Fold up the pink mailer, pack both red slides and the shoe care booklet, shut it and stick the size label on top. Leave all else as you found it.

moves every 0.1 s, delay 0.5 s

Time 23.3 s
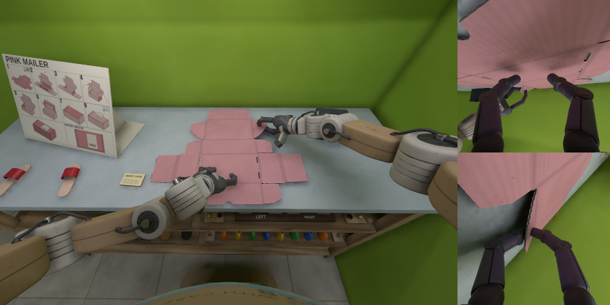C550 R533625389438552559436423500000t500486644i500500643e589564297 L496626331528566570407499537046t500532646i500469647e415596272 E500550

R504478491515491501500 Lt500499501
R505474487519487505500 Li500499501
R506469480525480506500
R506465474529475504500 Li500499501
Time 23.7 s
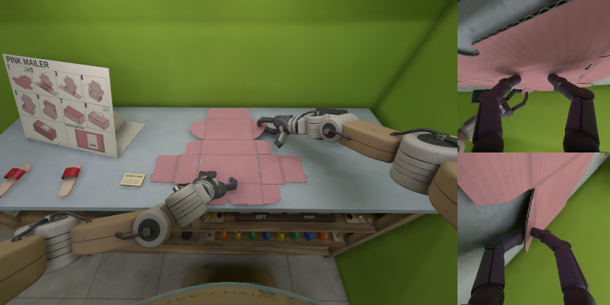C550 R533625389438552559435424499000t500486644i500500643e589564297 L496629330528566570407500537046t500532646i500470646e415596272 E500550

R505468471526476497500 L499508498
R503474472522480491500
R502478472520483488500e519474499 Li500499502
R501482471520484486500
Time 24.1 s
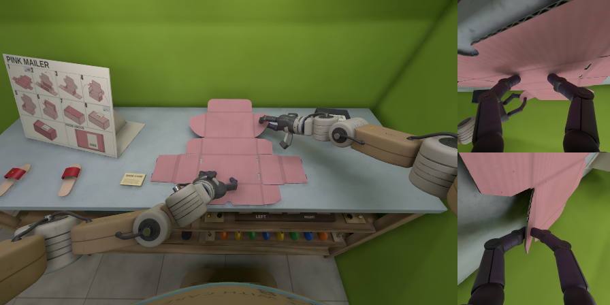C550 R534617386430539560438426476000t500486644i500500643e598565294 L496629331528566570407500538046t500532646i500469646e415596272 E500550

R502486470520483485500
R502489469521482484500 Lt500499500
R502493468521482482500 Li500498501
R501496468521482480500
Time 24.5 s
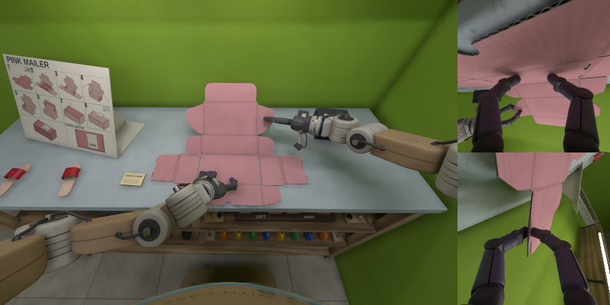C550 R535605375414523545450444434000t500486644i500500643e606562291 L496629330528566570407499538046t500532646i500469646e415596272 E500550

R501499470523480479500 Li500497501
R501502474523478479500e500474500 Lt500498500
R501504475524478476500e501476499
R500506475525479474500e501478498 Li500497502
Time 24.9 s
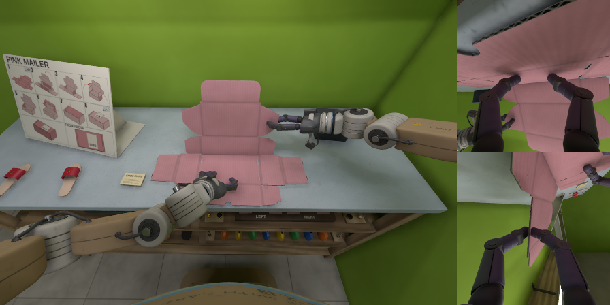C550 R535600363410531532460477411000t500486644i500500643e614550290 L496628330529566570408500538045t500532646i500470646e415596272 E500550

R499507477525480474500e499481499
R498508480525480474500e496482501
R497509481526482473500e493484503
R496510482526484473500
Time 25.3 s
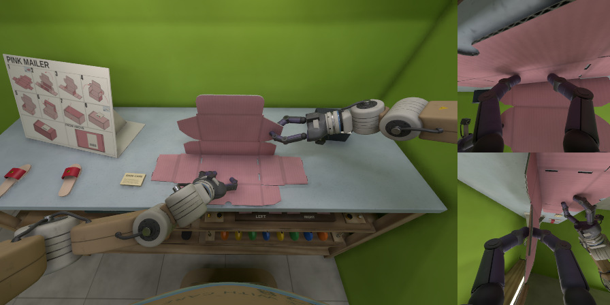C550 R535600351415548521486518403000t500486644i500500643e617537289 L496629331528566570408500538046t500532646i500469646e415596272 E500550

R495509487522485476500e485489509
R495508490519486478500e482492511 Li500496502
R495508492517487479500t500517492i500474482e477490513
R494507493516488479500e471488515
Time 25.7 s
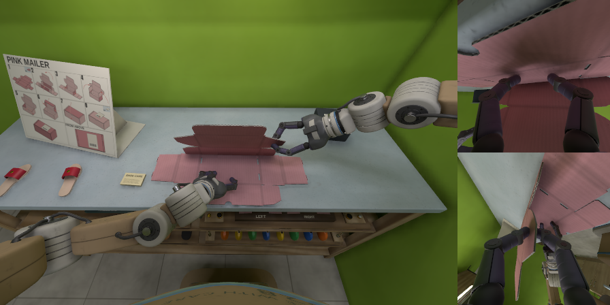C550 R536603341431569520526550417000t500487644i500501644e617528288 L496628331529566570408500538045t500532646i500470646e415597272 E500550

R494505495513488479500
R495503498508489481500 Li500495501
R496502500504493487500
hold
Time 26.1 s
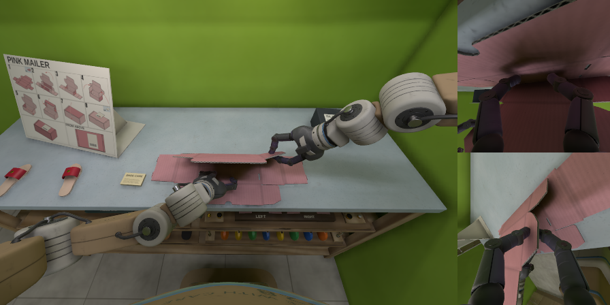C550 R536607335453582533561558446000t500487643i500501644e612523291 L496629331529565570408500538045t500532646i500470647e415597272 E500550

R497502501
R497502501499501501500
R498500504494506509500
R500497508488511517500t500516493
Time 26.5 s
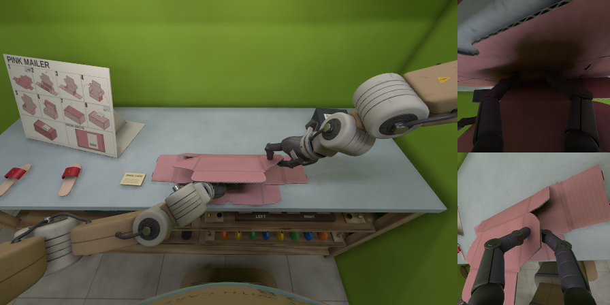C550 R535609333470586542584544469000t500488643i500502644e600517296 L496628331529565570407500538045t500532646i500470647e415597272 E500550

R501495510485513521500i500472481
R501494511483513523500
R501493513481514523500
R501491516479515523500
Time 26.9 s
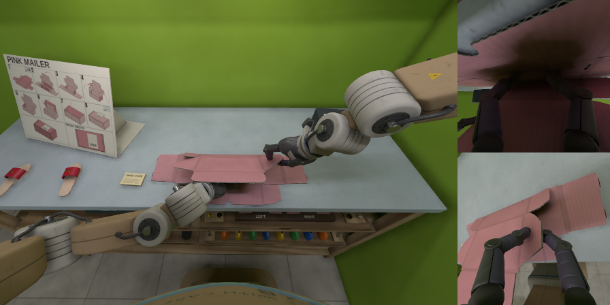C550 R535608333473587542587541472000t500488643i500502644e598516296 L496628331529565570407500538045t500531646i500469647e415597272 E500550

R500491517478514523500
R500492516479513521500 Lt500499500
R500495510487508513500
R499498504495504505500
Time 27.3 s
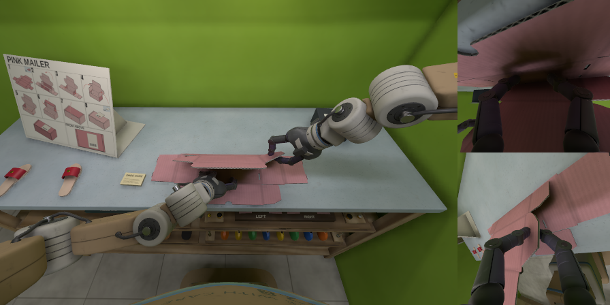C550 R535607336455584530567554449000t500488643i500502644e610522292 L496628331528565570407500538046t500531646i500469647e415597272 E500550

hold
hold
R499497506491506509500
R500495513483512517500
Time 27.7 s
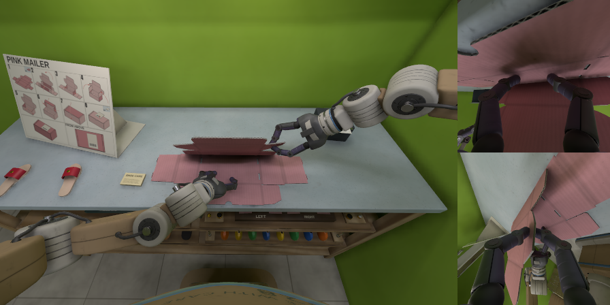C550 R536603341434573517537551422000t500487644i500501644e615530289 L496628331528566570407500538046t500531646i500469646e415596272 E500550

R500494516481516520500
R500495517481517519500 Lt500499500
R501496520478516520500 Lt500499500
R501496525476515522500 Lt500500501
